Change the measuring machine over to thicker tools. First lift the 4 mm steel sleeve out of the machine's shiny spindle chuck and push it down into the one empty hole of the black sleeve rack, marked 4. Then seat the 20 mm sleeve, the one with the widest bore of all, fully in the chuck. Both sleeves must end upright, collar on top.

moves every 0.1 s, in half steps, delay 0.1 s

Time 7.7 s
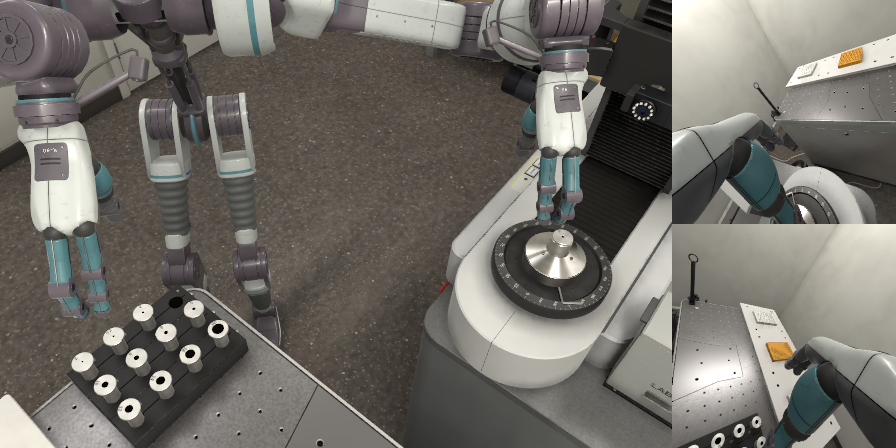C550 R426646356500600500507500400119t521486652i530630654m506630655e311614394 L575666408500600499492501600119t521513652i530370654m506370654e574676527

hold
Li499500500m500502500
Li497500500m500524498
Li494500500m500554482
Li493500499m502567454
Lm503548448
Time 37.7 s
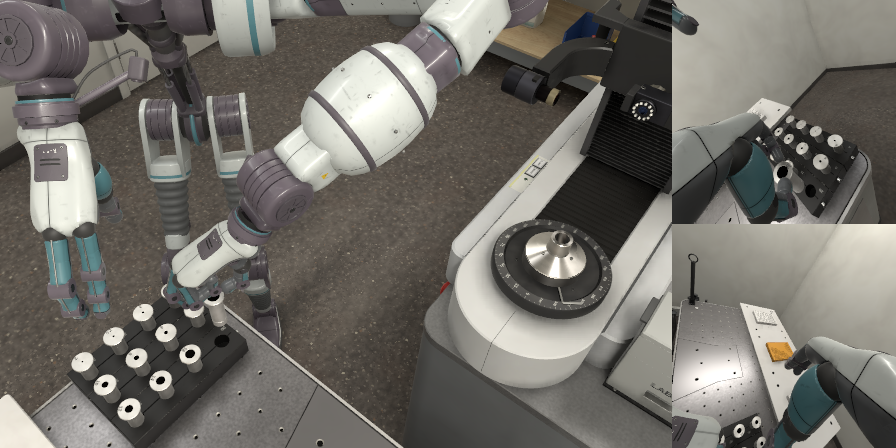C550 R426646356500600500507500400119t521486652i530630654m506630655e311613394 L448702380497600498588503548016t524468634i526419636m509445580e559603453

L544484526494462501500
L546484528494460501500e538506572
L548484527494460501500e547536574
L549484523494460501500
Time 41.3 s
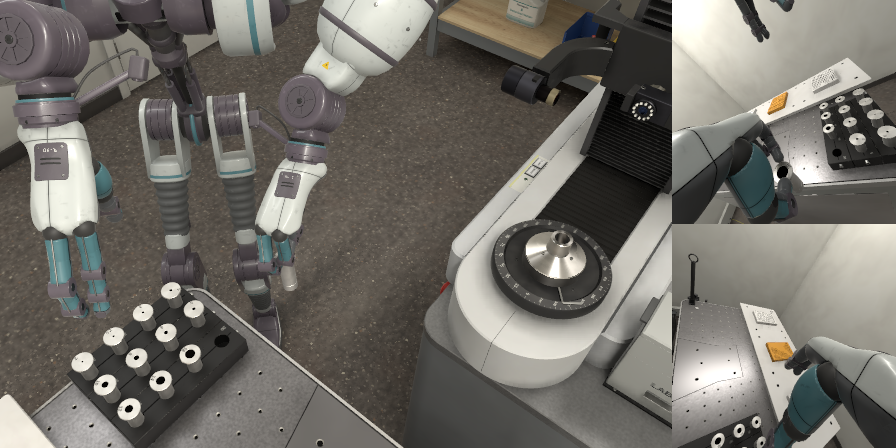C550 R426646356500600500507500400119t521486652i530630654m506630655e311613394 L476694392501599486529513595016t524468634i526419636m509445580e545563477

Le452460485
hold
Le485490497
hold
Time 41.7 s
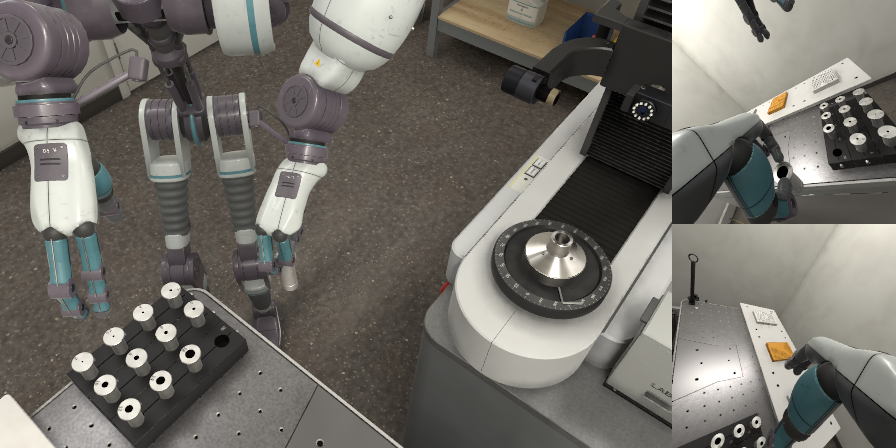C550 R426646356500600500507500400119t521486652i530630654m506630655e311613394 L476694392501599486528513595016t524468634i526419636m509445580e539558475

hold
hold
hold
L507498503
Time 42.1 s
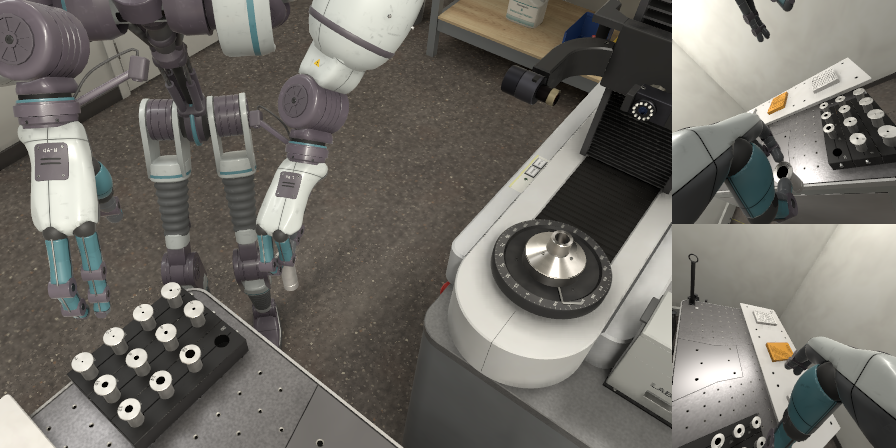C550 R426646356500600500507500400119t521486652i530630654m506630655e311613394 L476694392501599486528513595016t524468634i526419636m509445580e539557475

L515498505e520512521
L534500510e538522540
L552500514e550528558
L573498519t500485493i503515493m500499499e549526576
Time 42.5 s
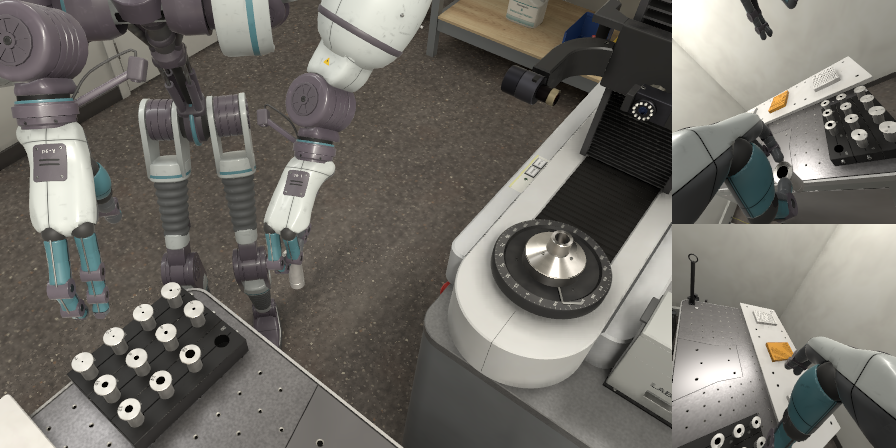C550 R426646356500600500507500400119t521486652i530630654m506630655e311613394 L482694394501599486529513595016t524468634i526419636m509445580e545561482

L586498524e539518586
L597498526e525508587
L601498527e514502585
L603498525e509500580
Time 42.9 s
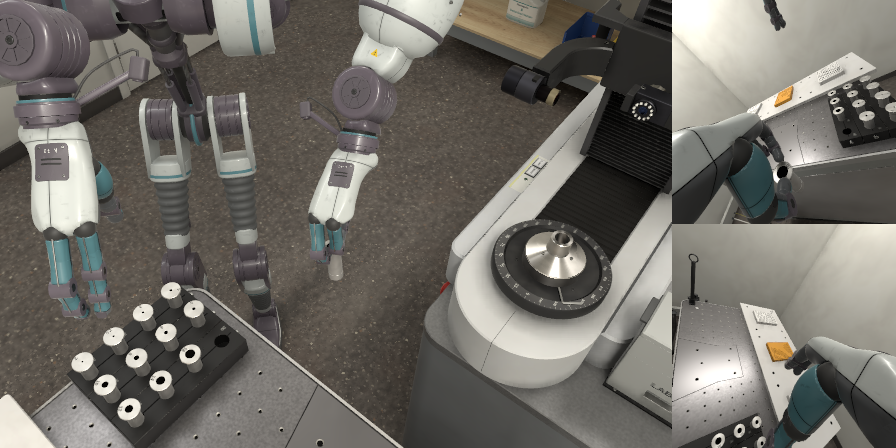C550 R426645356500600500507500400119t521486652i530630654m506630655e311613394 L501694398501599486529514595016t524468634i526419636m509444579e552565500

L603502527e505502570
L601506525e508506562
L592514523e511514549
L570528517e517526527
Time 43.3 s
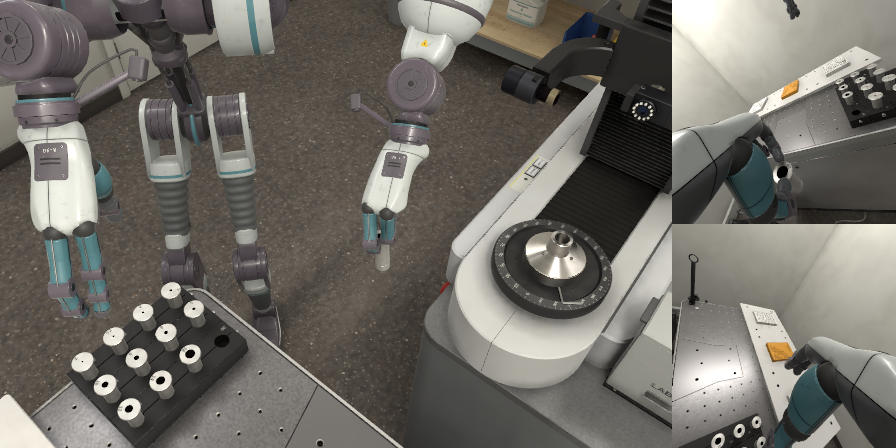C550 R426645356500600500507500400119t521486652i530630654m506630655e311613394 L521696403501599486529514595016t524468634i526419636m509444579e555568514

L545540512e522532510
L519536504e520528498
L506522501e511518494
L500510500e505506493
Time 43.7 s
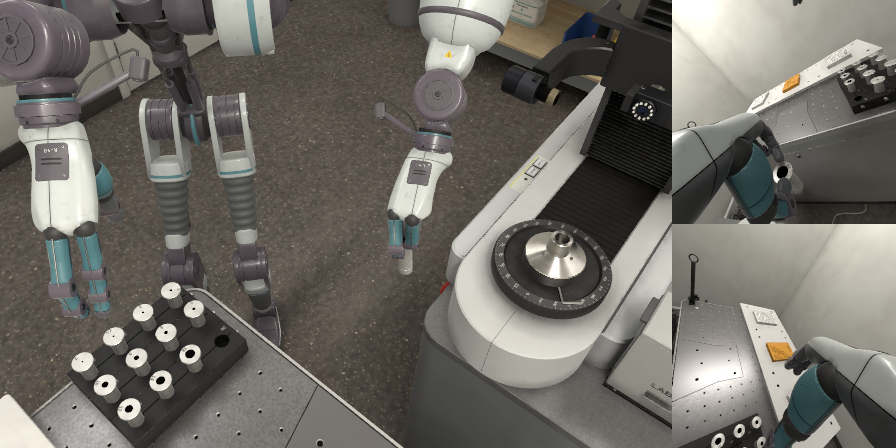C550 R426646356500600500507500400119t521486652i530630654m506630655e311613394 L527703405501599486528513595016t523468634i526419636m509444579e560574515

Le501500496
hold
hold
hold
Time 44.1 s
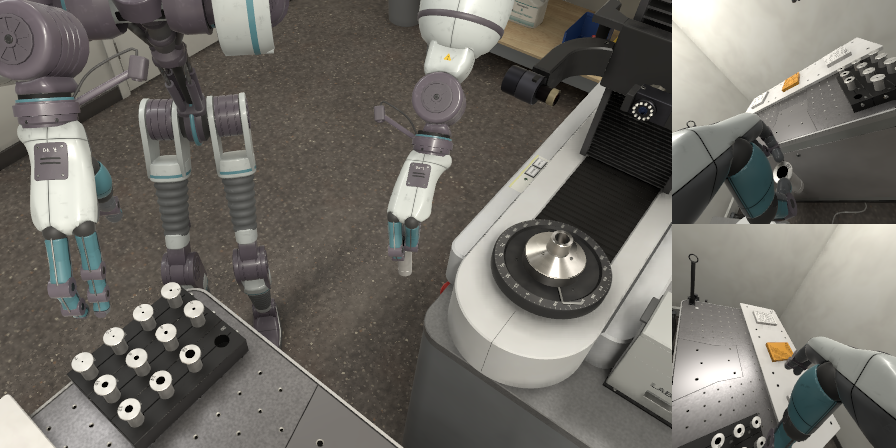C550 R426646356500600500507500400119t521486652i530630654m506630655e311613394 L527703405501599486528513595016t523468634i526419636m509444579e560574514

L504498501
L511496502
L521496504
L532494506
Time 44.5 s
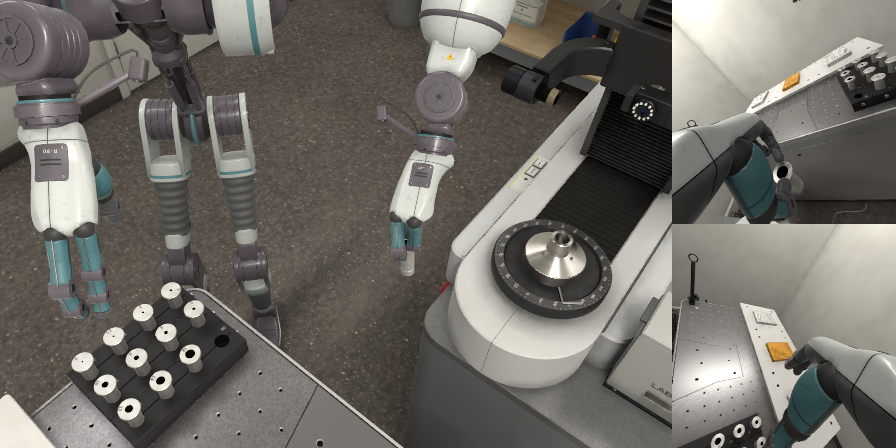C550 R426646356500600500507500400119t521486652i530630654m506630655e311613394 L529703405501599486528513595016t523468634i526419636m509444579e560574515

L546492507
L557490509
L569488511
L580486511
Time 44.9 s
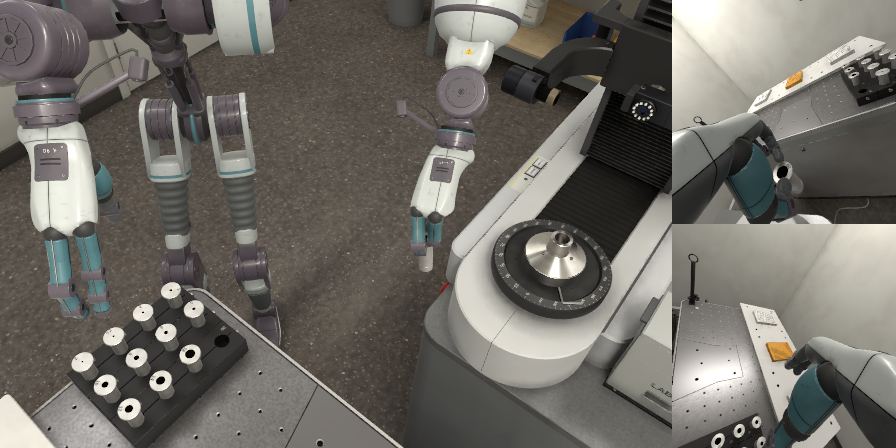C550 R426646356500600500507500400119t521486652i530630654m506630655e311613394 L540701407501599486528513595016t523468634i526419636m509444579e559573520

L592486515
L603486517e499508529
L611484517
L615482517
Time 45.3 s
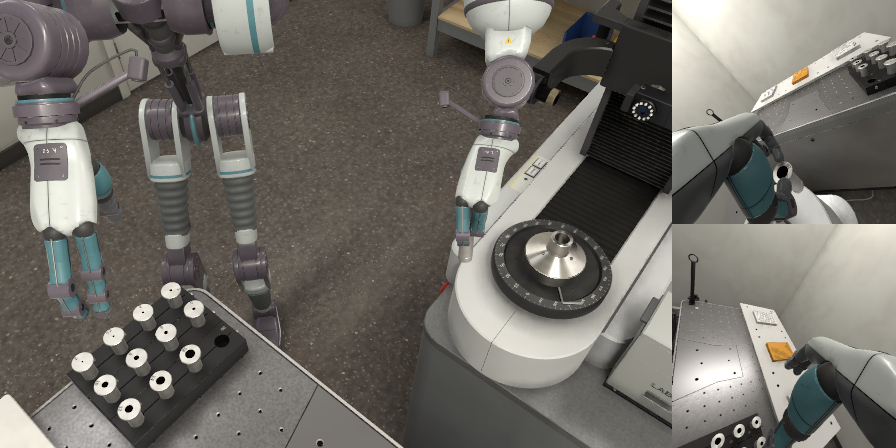C550 R426646356500600500507500400119t521486652i530630654m506630655e311613394 L559698410501599486529513595016t523468634i526419636m509444579e559575526

L613482517
L609482516
L597486516
L588486514
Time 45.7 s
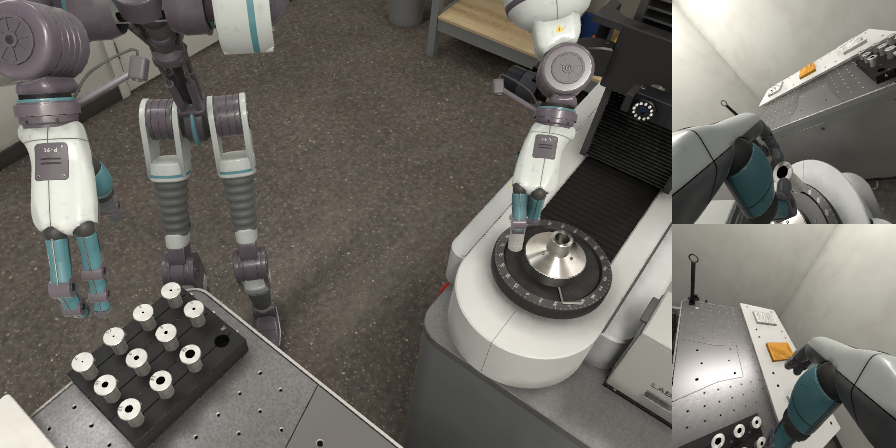C550 R426646356500600500507500400119t521486652i530630654m506630655e311613394 L581695414501599486528513595016t523468634i526419636m509444579e560577529

L574490512
L565490510
L551492509
L540492507
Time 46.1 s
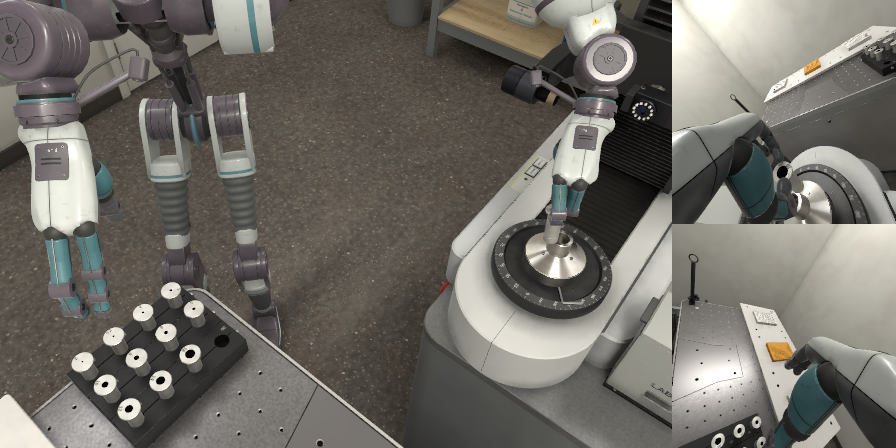C550 R426646356500600500507500400119t521486652i530630654m506630655e311613394 L595693416501599486528513595016t523468634i526419636m509444579e562579528

L525494503
L515496501
L508498500
hold
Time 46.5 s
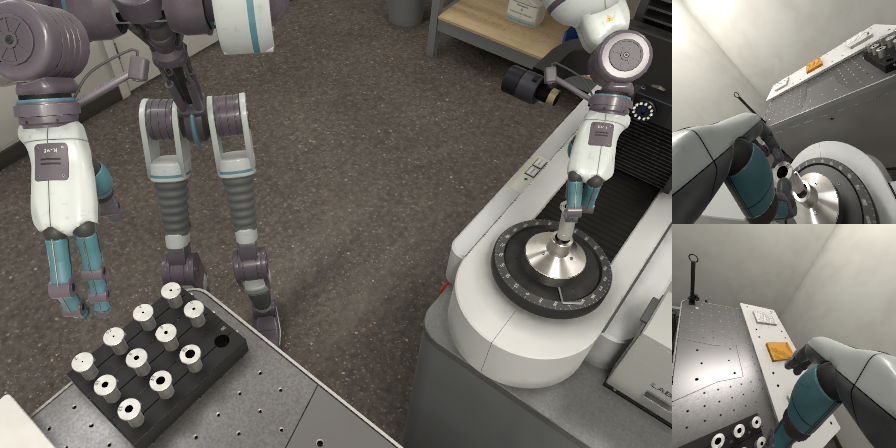C550 R426646356500600500507500400119t521486652i530630654m506630655e311613394 L599692416501599486528513595016t523468634i526419636m509444579e562580528

Lt502485492i502515493
L498498500
hold
hold
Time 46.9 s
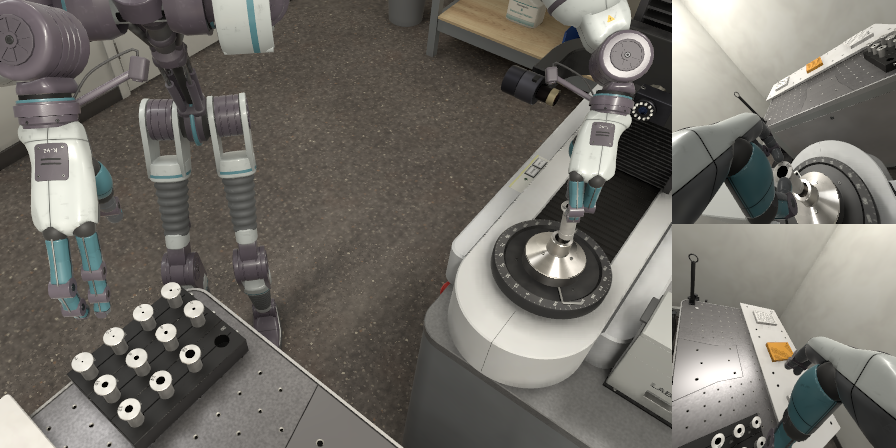C550 R426646356500600500507500400119t521486652i530630654m506630655e311613394 L599692416501599486528513595016t525467634i526418636m509444579e562580528

L498504502
L498508502
L500510502
L500508500
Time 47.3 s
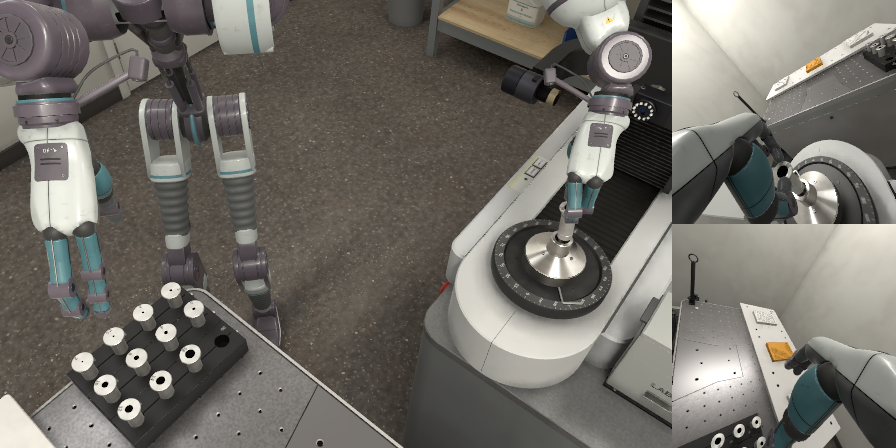C550 R426646356500600500507500400119t521486652i530630654m506630655e311613394 L599694417501599486528513595016t525467634i526418636m509444579e563581528

L498508502
L496506503
L497502505
L497502505500500502500
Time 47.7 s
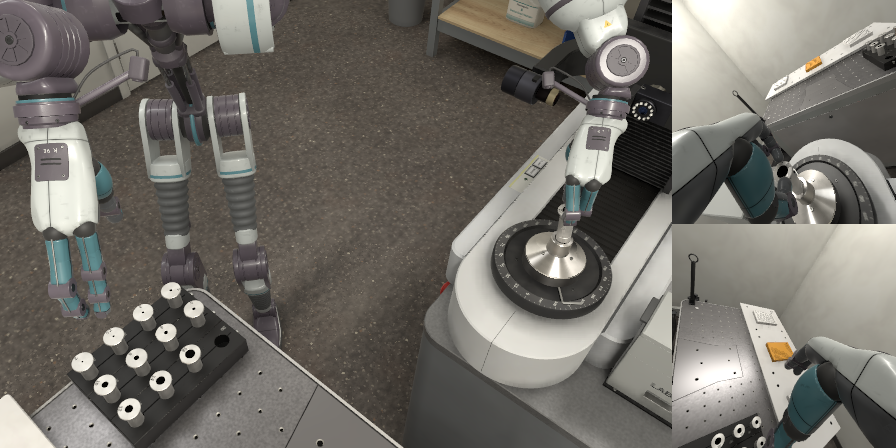C550 R426646356500600500507500400119t521486652i530630654m506630655e311613394 L598695417501599486528513595016t525467634i526418636m509444579e563581528

L500500500507500505500
L505502495512500508500
L508502490516500509500
L508504488516500511500
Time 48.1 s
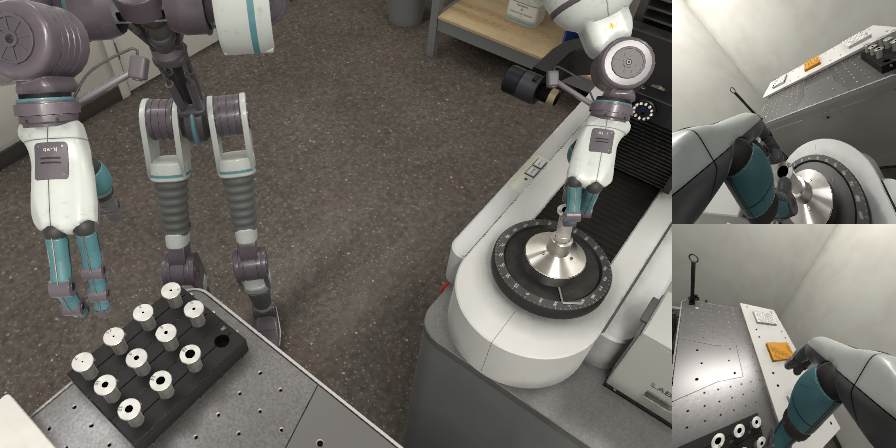C550 R426646356500600500507500400119t521486652i530630654m506630655e311613394 L599696416497600492528508596016t525467634i526418636m509444579e563580522

L507502493
hold
hold
hold
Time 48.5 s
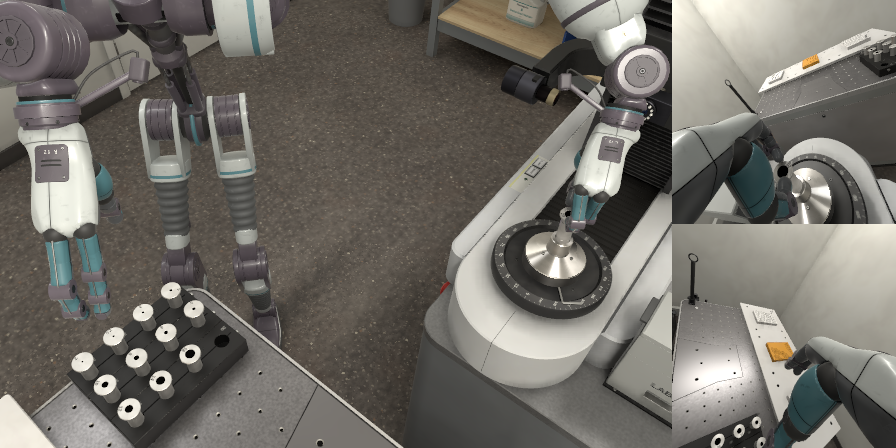C550 R426646356500600500507500400119t521486652i530630654m506630655e311613394 L599696416493600497528505596016t525467634i526418636m509444579e563580518

hold
L503504495507500503500
L508508490514500508500
L510514490514500508500t500486494i503516492
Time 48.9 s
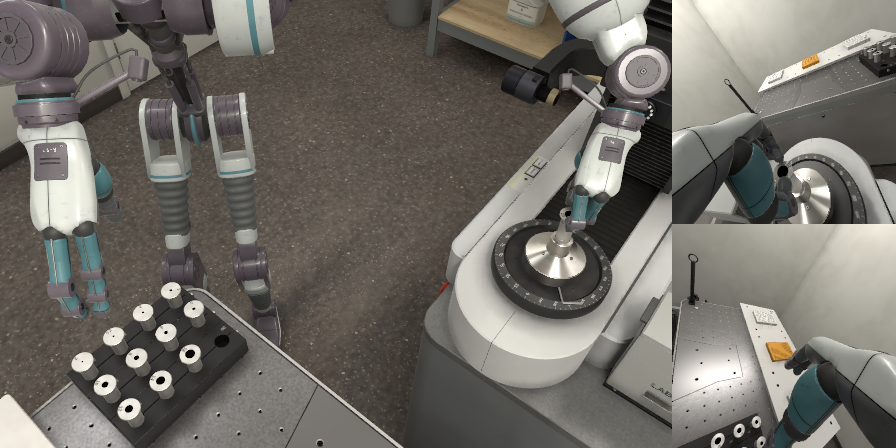C550 R426645356500600500507500400119t521486652i530630654m506630655e311613394 L600697415491600501528502596016t525467634i526418636m509444579e564580514

L507518495509500506500
L504520499
L502520502
L501524504
